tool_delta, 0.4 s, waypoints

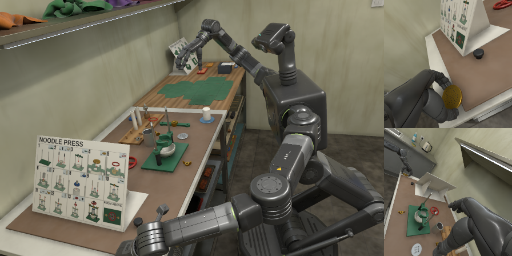R -40 351 1236, -22 96 -18, -74 -29 -61, 96, tips 15 -12 123, 21 106 124, 4 106 125, -13 107 122, -28 104 102. L -231 713 496, 5 99 15, 95 0 -30, 53, tips 15 -11 124, 24 -80 126, 6 -79 125, -10 -42 57, -22 -42 51. Base. Camera 736, -5 48 88, 99 10 0

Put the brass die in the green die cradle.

R500500500500500500500t500500500i500500500m500500500r500500500l500500500 L501499498500500500486t500490499i500506499m499506498r500500500l501501500 B500500500
